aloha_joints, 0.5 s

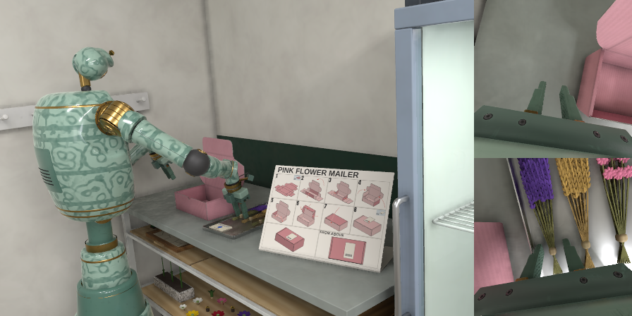R joints 44 47 -65 86 72 -73 55, 488 -309 21, 25 3 -97, 7 -100 -1, 35. L joints 11 -3 -15 117 38 -126 54, 441 152 130, 42 -2 -91, -4 -100 0, 26. Torso joints 459. Base. Camera -662 -1779 635, 60 77 -20, 77 -63 -9
[0.188, -0.054, -0.255, 2.038, 0.664, -2.195, 0.951, 0.24, 0.765, 0.825, -1.141, 1.494, 1.253, -1.272, 0.957, 0.32, 0.459, 0.000, 0.000, 0.000]

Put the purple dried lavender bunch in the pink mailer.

[0.189, -0.054, -0.255, 2.036, 0.664, -2.194, 0.950, 0.24, 0.760, 0.817, -1.142, 1.480, 1.238, -1.258, 0.952, 0.29, 0.459, 0.000, 0.000, 0.000]
